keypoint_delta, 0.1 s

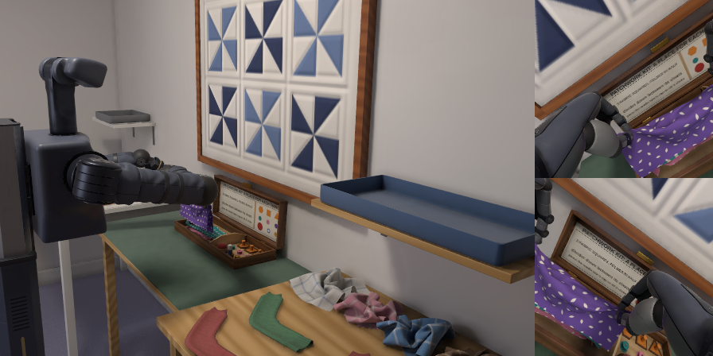R -224 540 1851, 22 93 31, 72 -37 59, 0, tips 15 39 124, 16 53 125, 7 45 64, -10 43 57, -22 42 52. L -325 526 2005, 37 92 8, -82 37 -45, 0, tips 16 -40 123, 17 -54 124, 6 -45 63, -10 -43 56, -22 -41 51. Base. Camera 705, 0 23 97, 100 -1 0

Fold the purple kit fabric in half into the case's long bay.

R517507516507498507507496506t502514495i502489496m500500499r500500500l500500500 L516505518508496504508495504t501490496i501510496m500500500r500500500l501500500 B500500500
